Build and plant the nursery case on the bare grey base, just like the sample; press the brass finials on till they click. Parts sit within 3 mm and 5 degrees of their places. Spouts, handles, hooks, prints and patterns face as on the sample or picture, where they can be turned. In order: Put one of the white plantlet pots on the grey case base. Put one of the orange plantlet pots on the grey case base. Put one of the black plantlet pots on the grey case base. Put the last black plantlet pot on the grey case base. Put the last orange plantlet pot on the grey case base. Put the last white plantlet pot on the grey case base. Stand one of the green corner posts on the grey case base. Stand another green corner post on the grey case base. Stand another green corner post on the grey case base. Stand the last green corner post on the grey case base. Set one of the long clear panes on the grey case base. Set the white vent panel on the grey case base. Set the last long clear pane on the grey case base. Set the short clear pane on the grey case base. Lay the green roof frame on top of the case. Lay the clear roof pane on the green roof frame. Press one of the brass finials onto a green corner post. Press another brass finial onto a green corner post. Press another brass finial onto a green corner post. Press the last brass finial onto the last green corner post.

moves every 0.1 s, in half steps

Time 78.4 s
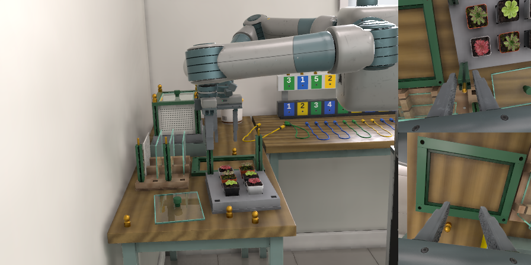C515 R519624697500600500400500500060e560522763 L503613645500600500506500400033e505533561

L497396497
L476394495
L437416493500502500500
L398450487
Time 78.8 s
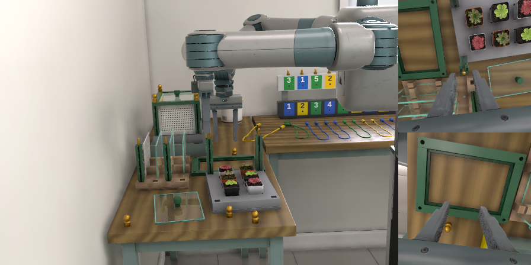C515 R519624697500600500400500500060e560522763 L500598645499600500506500400033e505524560

L371478486500504498500
L359492485
L354500484500506500500
L352502484
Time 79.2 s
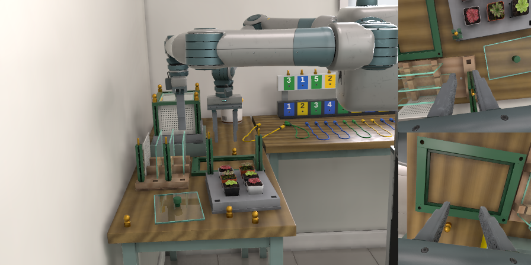C515 R519624697500600500400500500060e560522763 L478595643501600500504500400033e505524562

L352502484499506502500
L357504485499506502500
L363508486
L386518488
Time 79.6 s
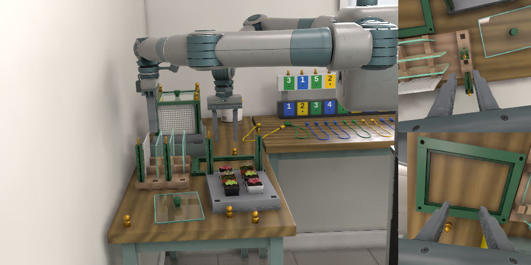C515 R519624697500600500400500500060e560522763 L455596640502600500501500400033e505526572

L420528490501502504500
L453528493
hold
hold
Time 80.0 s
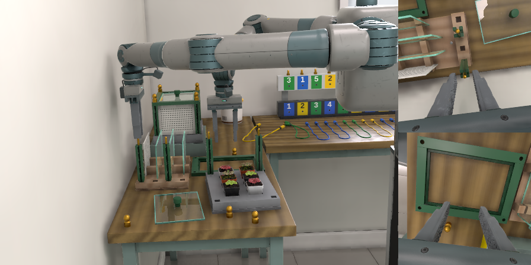C515 R519624697500600500400500500060e560522763 L445600639501600500500500400033e506529580

hold
L501500498
hold
L501502498
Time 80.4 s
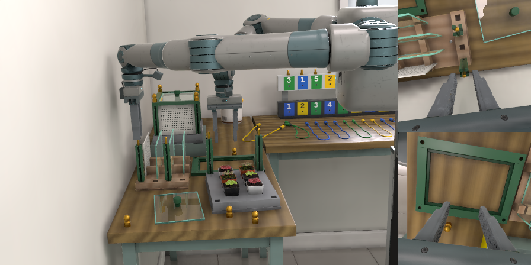C515 R519624697500600500400500500060e560522763 L444601639500600500500500400033e506529580

L504518499500502500500
L504538499
L504558499
L502568500
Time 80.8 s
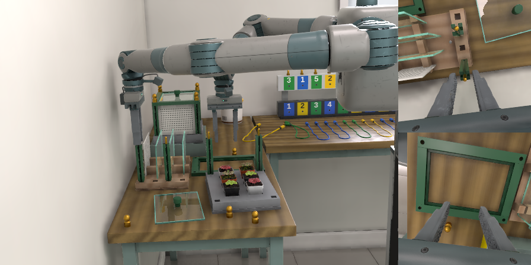C515 R519624697500600500400500500060e560522763 L444607639501600500499500400033e506532581

L503566497
L503554497
L503534497
L503516497500500502500
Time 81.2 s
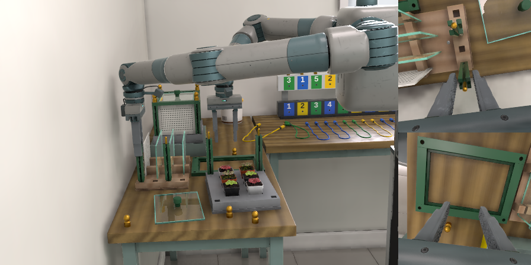C515 R519624697500600500400500500060e560522763 L444616639500600500499500400033e507537582

hold
hold
L503498497
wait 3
L505496497
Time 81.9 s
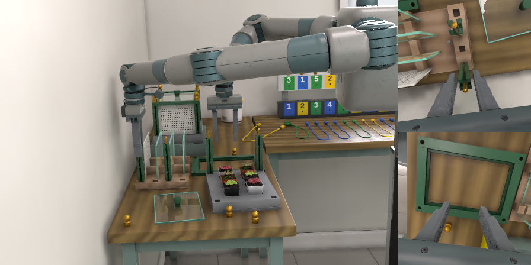C515 R519624697500600500400500500060e560522763 L444616640500600500499500400033e507537582

hold
hold
hold
L503498497500500500467
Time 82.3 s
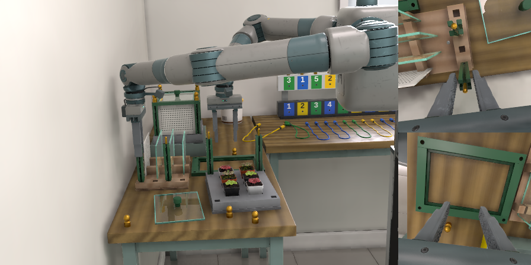C515 R519624697500600500400500500060e560522763 L444616639500600500499500400033e507537581

hold
hold
hold
L503494497
L503476497
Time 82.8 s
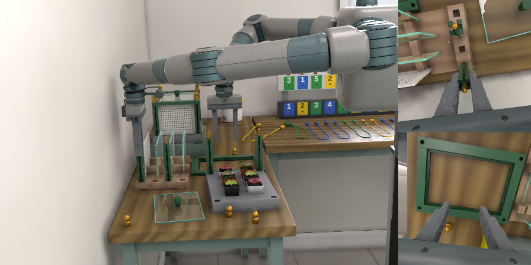C515 R519624697500600500400500500060e560522763 L444616639500600500499500400020e507537582

L505454495
L521434483
L539428466500498500500
L566444441
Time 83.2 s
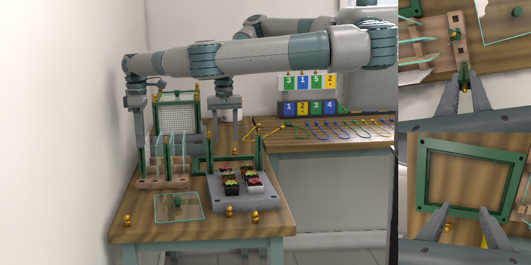C515 R519624697500600500400500500060e560522763 L447607637499600499500499400020e506532576

L586464422
L602482410501496498500
L607490405
L609492404501496498500e513490363
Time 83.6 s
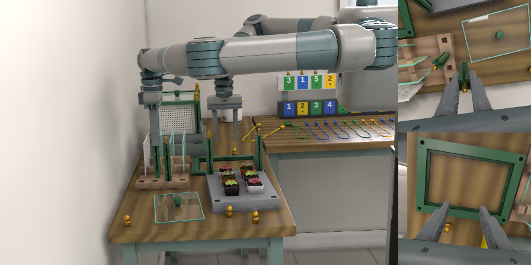C515 R519624697500600500400500500060e560522763 L462603624499600500501500400020e505529553

L609494404e521490372
L609494404500496498500e526490377
L611496404e530496384
L609494404500496498500e534494391
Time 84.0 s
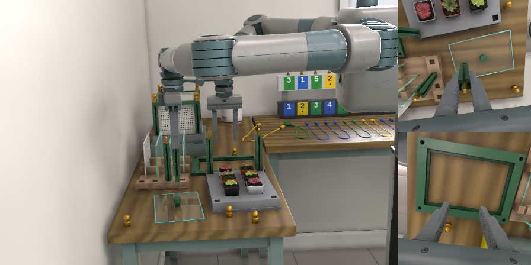C515 R519624697500600500400500500060e560523763 L477603611499600500503500400020e509527532

L609494404500496498500
L609494404
L607496406499496496500
L602498412
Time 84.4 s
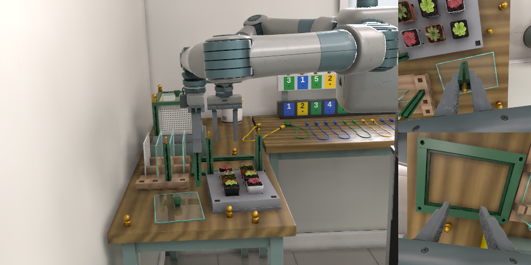C515 R519624697500600500400500500060e560523763 L496602595499600500505500400020e516526515

L592502420499496496500
L571510438
L551518455
L529516475
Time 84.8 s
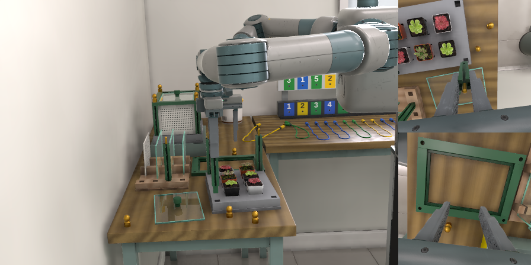C515 R519624697500600500400500500060e560523763 L507604585500600500506500400020e523527503

L516510488500500500500
L505502497
hold
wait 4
L500500502
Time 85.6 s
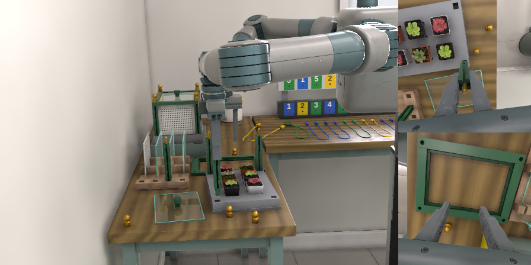C515 R519624697500600500400500500060e560523763 L507604585500600500506500400020e524528502

hold
hold
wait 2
L502508500
L501520498
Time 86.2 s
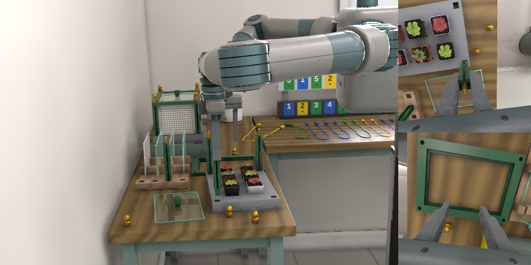C515 R519624697500600500400500500060e560523763 L507605585500600500506500400020e523528502

L501526498500498502500
L502526500e499510502
L502524500
L502524500
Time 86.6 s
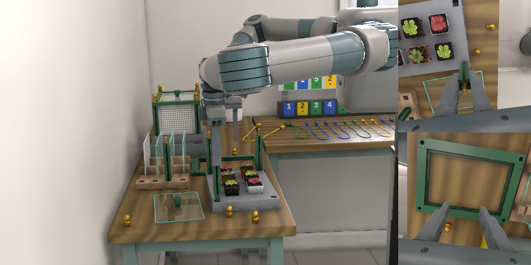C515 R519624697500600500400500500060e560523763 L507609585499600500507500400020e523530502

L502528500
L502536500
L502546500
L502548500
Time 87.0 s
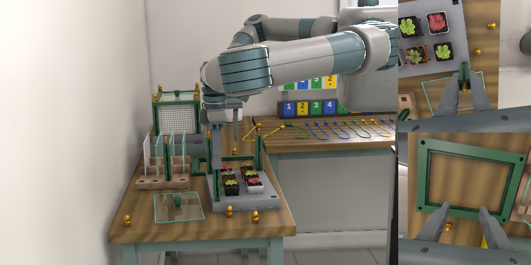C515 R520624697500600500400500500060e560523763 L507612585498600500507500400020e523532502

L501540498
hold
L502510500
L504500499
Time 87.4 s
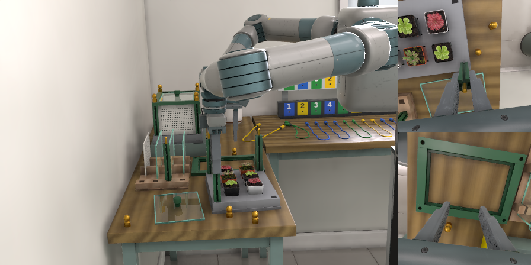C515 R519624697500600500400500500060e560523763 L507615585499600500507500400020e523533503

hold
L504498499
hold
hold
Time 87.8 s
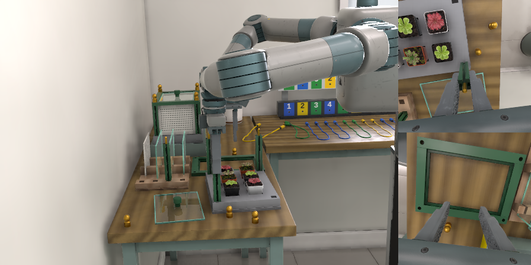C515 R519624697500600500400500500060e560523763 L507615585499600500507500400020e523533502

R504498499500502500473 L502498500502500500513
hold
R502498500 L502498500
hold
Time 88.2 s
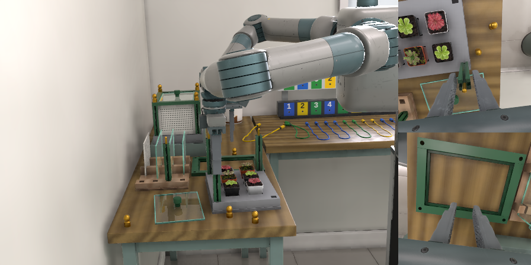C515 R519624697500600500400500501033e560523763 L507615585499600501507501400033e524533502

R500496498 L502496500
R488490484 L502478500
R474480467 L502454500
R452468446 L502424500
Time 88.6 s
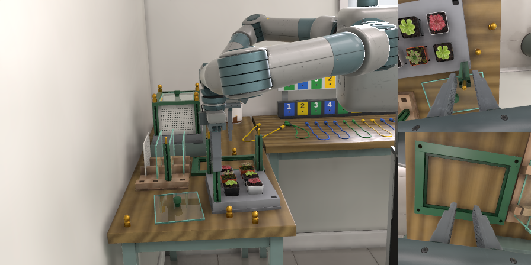C515 R517622694500600500400500501033e559522762 L507611585499600501507501400033e524532502

R435458427 L503402497e502444500
R424450415 L507394480500498500500
R418446407 L513400458500496500500
R418444405500498502500e427470409 L521434425500492498500
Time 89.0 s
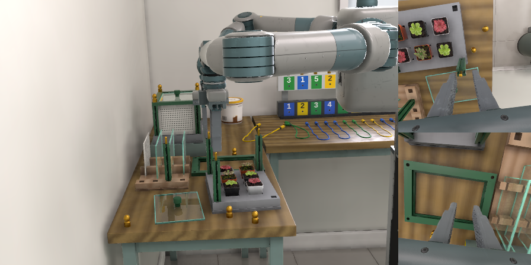C515 R505615681501600500400501501033e548519751 L508595581499600501508501400033e526524499

R417442403 L529472398500488498500
R415444401 L535504381500486498500
R413446402 L536518374500486498500
R413448404 L535524372500486498500
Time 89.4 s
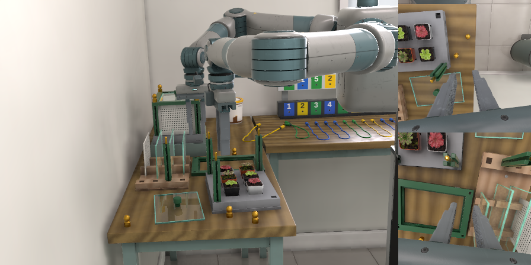C515 R491606665500600500400500500033e537515736 L513595563500600501516501401033e539524484

R413448404 L534524375500486500500e611516412
R413450404 L534522383498486500500
R415454403 L533520396498488500500
R418468408 L527516415498490500500
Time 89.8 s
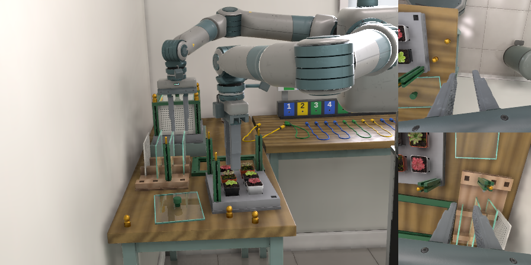C515 R477599650500600500400500500033e529513718 L518599544500600501523501403033e557526470

R425486417 L520512438
R442508438 L512506464500496498500
R461520458
R481518480
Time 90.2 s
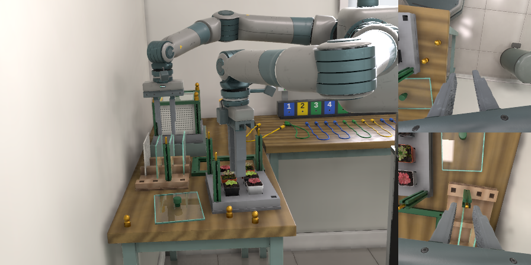C515 R468600639501600500400501500033e524516703 L519600538500600501525501403033e565527466

hold
hold
hold
hold
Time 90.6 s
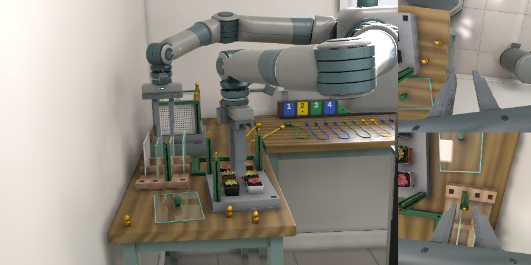C515 R467601639500600500400500500033e524517701 L520600538501600501525501403033e565527466

L502498500
hold
hold
R503498505
hold
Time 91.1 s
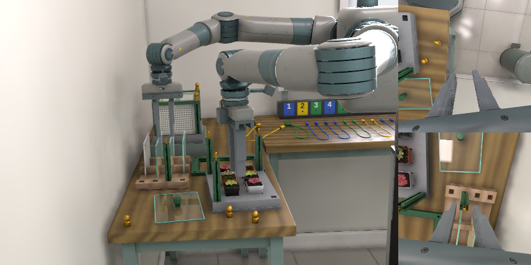C515 R467601639500600500400500500033e524517701 L520600538501600501525501403033e565527466

hold
hold
hold
R503520503
R501540504
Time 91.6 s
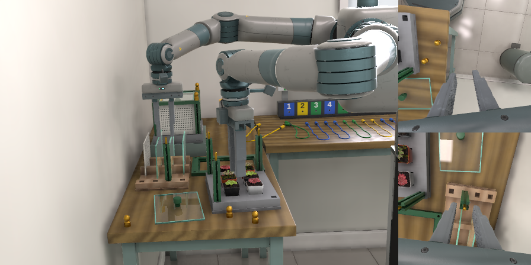C515 R467601639500600500400500500033e524517701 L520600538501600501525501403033e565527466

R503562503
R501568504498502500500
R503564503
R503554503
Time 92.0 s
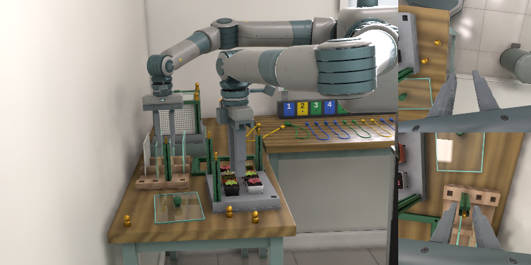C515 R467611639500600500400500501033e524524701 L519600538501600501525501403033e565527466

R504534501e498518490
hold
hold
hold
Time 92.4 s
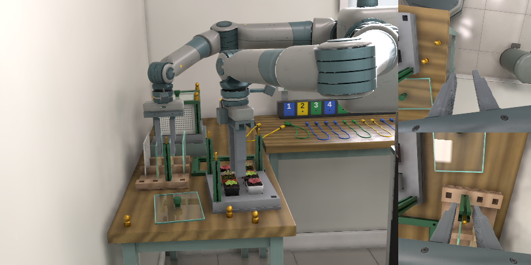C515 R467616639500600500400500501033e523525701 L520600538501600501525501403033e565527466

hold
R503498503500500500467
hold
hold
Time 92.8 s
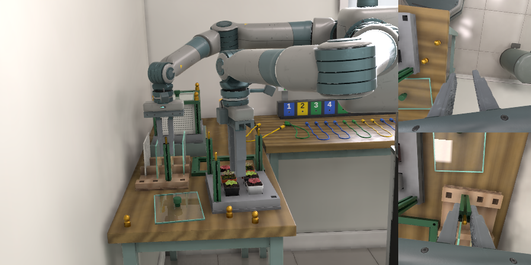C515 R467616639500600500400500501020e523525701 L520600538501600501525501403033e565527466

R502498501
R502494501
R502476501
R504452499
R519426491500498500500
R536414479
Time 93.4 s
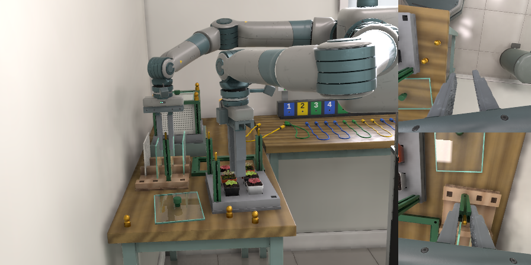C515 R468610639500600500400500501020e524522701 L519600538501600501525501403033e565527466

R565420462
R592436445500498500500
R607450433
R615458429500496498500
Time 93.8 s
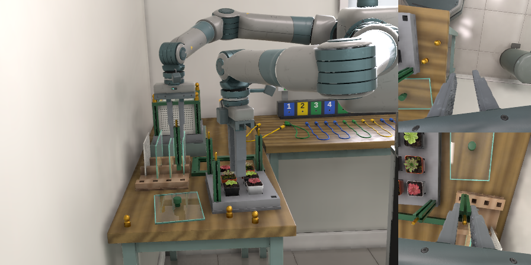C515 R479599632499600500400499500020e525513702 L520600538501600501525501403033e565527466

R618460426
R618462426e501460469
R620464426500498498500
R618466426500496498500
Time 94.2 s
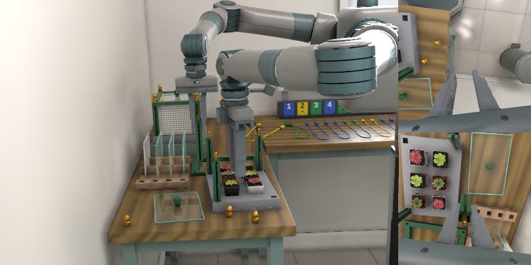C515 R498593620499600500400499498020e525506699 L520600538501600501525501403033e565527466

R620474426
R620482426
R620490426500498500500
R622496426500496500500
